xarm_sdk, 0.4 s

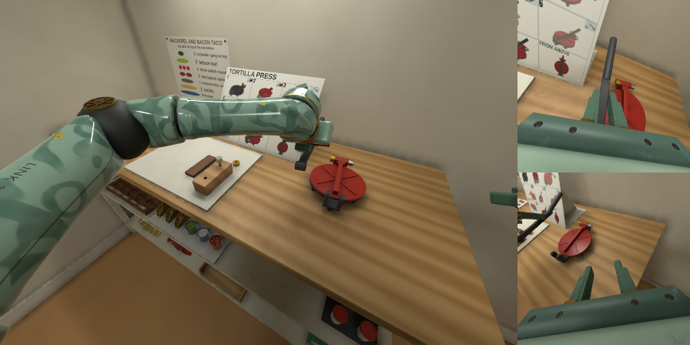R 484 -363 185, 74 30 -60, 38 -92 0, 38. L 669 -47 150, 73 -28 -62, -26 -96 12, 15. Base. Head 11 40. Camera 202 16 405, 76 15 -64, 19 -98 0
right.set_servo_cartesian([484.1, -362.5, 184.5, 179.8, -52.9, 22.5])
right.set_gripper_position(296)
left.set_servo_cartesian([669.1, -46.5, 150.4, 169.1, -50.5, -6.8])
left.set_gripper_position(120)
base.move(0.0, 0.0, 0.0)
head.move(11.0, 39.6)

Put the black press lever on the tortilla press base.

right.set_servo_cartesian([483.5, -362.2, 184.7, 179.9, -53.0, 22.5])
left.set_servo_cartesian([667.0, -125.1, 125.8, 165.9, -50.8, -4.1])
left.set_gripper_position(0)
base.move(-0.1, 0.0, 0.0)
head.move(10.9, 39.6)
